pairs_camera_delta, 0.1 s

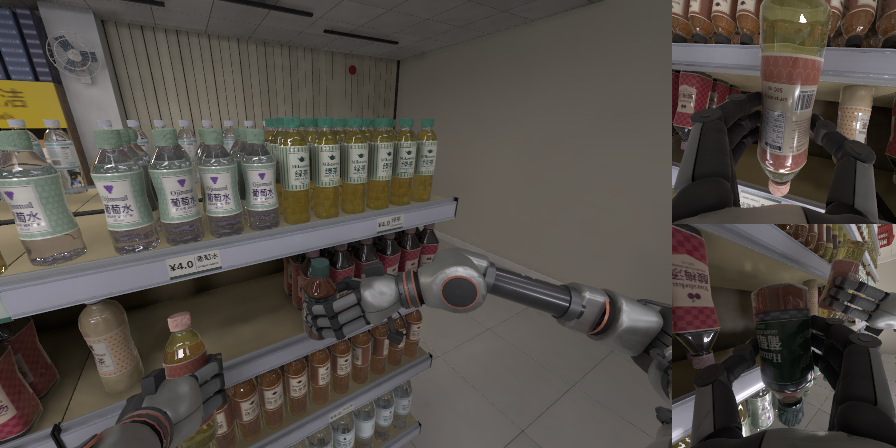R -28 146 490, -91 24 33, -23 34 -91, 52, tips 0 -34 144, 23 35 147, 0 36 146, -23 33 146. L -237 254 434, -19 16 97, -96 16 -22, 49, tips 0 36 145, 23 -30 147, 0 -31 147, -23 -32 147. Base. Camera 1649, 0 -94 -35

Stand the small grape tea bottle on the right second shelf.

R: position x=+17 y=+26 z=+20 rotation rx=+0.0 ry=+3.3 rz=+1.2 grip=-15 thumb thumb_x=+0 thumb_y=+23 thumb_z=-6 index index_x=+0 index_y=-17 index_z=-3 middle middle_x=+0 middle_y=-13 middle_z=-2 ring ring_x=+0 ring_y=-8 ring_z=-1 | L: position x=-15 y=-27 z=+27 rotation rx=-4.5 ry=-0.5 rz=-2.9 grip=-15 thumb thumb_x=+0 thumb_y=-24 thumb_z=-7 index index_x=+0 index_y=+13 index_z=-3 middle middle_x=+0 middle_y=+13 middle_z=-3 ring ring_x=+0 ring_y=+13 ring_z=-3 | base forward=+0 left=+0 turn_left=+0.0
